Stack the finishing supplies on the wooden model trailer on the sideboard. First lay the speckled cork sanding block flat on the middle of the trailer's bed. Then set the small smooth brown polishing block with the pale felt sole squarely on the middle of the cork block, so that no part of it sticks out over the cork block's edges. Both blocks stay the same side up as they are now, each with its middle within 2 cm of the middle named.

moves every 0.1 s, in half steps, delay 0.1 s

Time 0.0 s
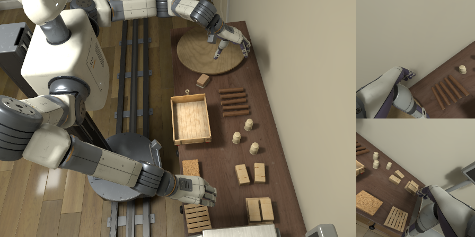C557 R492713315500600500600500504096t515488623i521606624m504606625r487607622l472604602e411605314 L534704447500600500400500496096t515512623i521394624m504394625r487393622l472396602e472690512

hold
B500505500
B500518500
B499533500
B499542500
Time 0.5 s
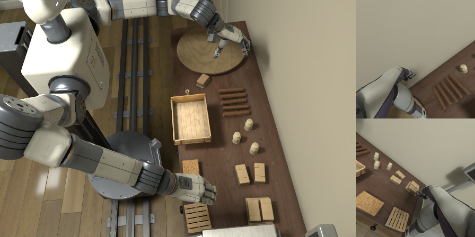C557 R492713317500600500600500504096t515488623i521606624m504606625r487607622l472604602e411605317 L534704450500600501400500496096t515512623i521394624m504394625r487393622l472396602e472690515

B500539500
B500526500
hold
hold
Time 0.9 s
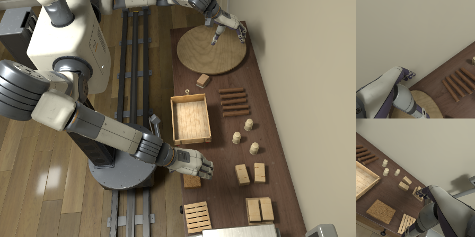C557 R491712335500600499600500504096t515488623i521606624m504606625r487607622l472604602e411605332 L534704467500600499400500496096t515512623i521394624m504394625r487393622l472396602e471690530

hold
hold
hold
hold
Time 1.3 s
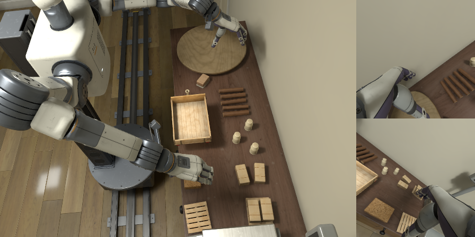C557 R491713332500600500600500504096t515488623i521606624m504606625r487607622l472604602e411605332 L533704464500600500400500496096t515512623i521394624m504394625r487393622l472396602e471690530

hold
hold
hold
hold
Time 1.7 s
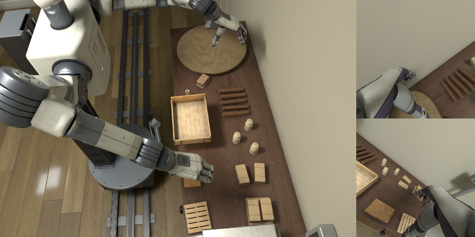C557 R491713332500600500600500504096t515488623i521606624m504606625r487607622l472604602e411605332 L534704464500600500400500496096t515512623i521394624m504394625r487393622l472396602e471690530

hold
R499512510t500510501i500490501m500489500r500489500l500492504 L487516500500508500500t500490501i500510501m500511500r500511500l500508504
R498526517t500512501i500488501m500488500r500488500l500491505 L472534499500516500500t500489501i500512501m500512500r500512500l500509505
R497546531t500507501i500494501m500489500r500489500 L452558499500528500500t500487501i500513501m500512500r500512500
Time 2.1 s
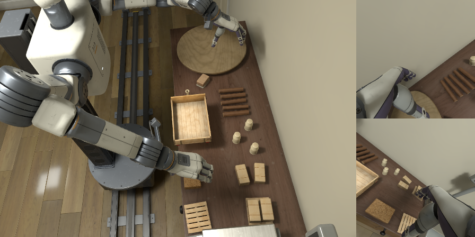C557 R491713333500600500600500504096t515490624i521603625m504604625r488604622l472603603e411605332 L533705465500600500400500497096t515510624i521397625m504396625r488396622l472397603e471690530

R498556542t500505500i500496500l500499500 L441574500500534500500t500488500i500511500m500512500r500512500l501507503
R497570549500498500500t500509501i500495500l500498501e559530486 L430588501500538500500t500488500i500511500m500512500r500512500l501509503
R497578549t500502500i500497500e562540480 L429592500498538501500t500496500i500501500m500501500r500506500l500507502
R497584545t500510501i500497501m500496500e566552475 L431596499498540501500t501483499i500508500m500504500r500505500l500508501
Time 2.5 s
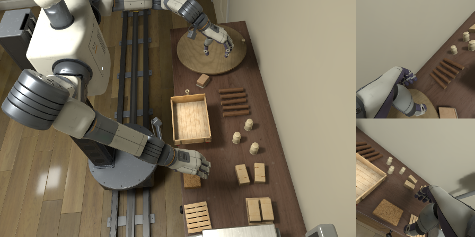C557 R490725341500600500600500505074t515503625i521591626m504593625r488593622l472596607e420608331 L521720465501600500402500521061t515492624i521415626m504415625r488415622l473411609e463699539

R498586542t500497500i500501500m500499500e564562472 L435598497498540501500t500496500i500502500m500502500l500504500
R498580535t500497499m500501500e553568467 L445598500500540500500t501482498i500511499m500508499
R498574526i500502499m500502500 L457594500500538500500t499505500i500500499m500503500
R498558513 L473578501500532500500i500499500
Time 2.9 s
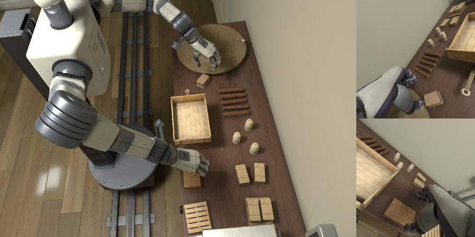C557 R490741348500600500600500505075t515502625i521592626m504592625r488593622l472594607e432619326 L509738464500600500411500545044t516479624i521422625m504419625r488418622l473416609e453707548

R498542505t500499500 L486558499498524501500
R499522503 L496530500500514500500
L500512500500506500500t500501500
R500500500
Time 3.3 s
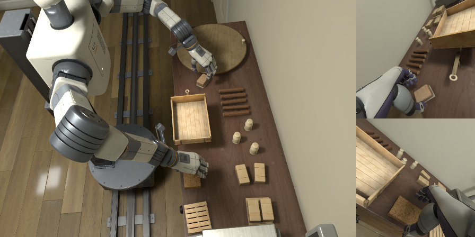C557 R489748350500600500600500505077t515501624i521593625m504593625r488593622l472594607e436627322 L507748464500600500418500558054t515488624i521419626m504419625r488418622l473416609e447711551

L500500500
hold
R500508500 L500508500
R500524500 L500524500
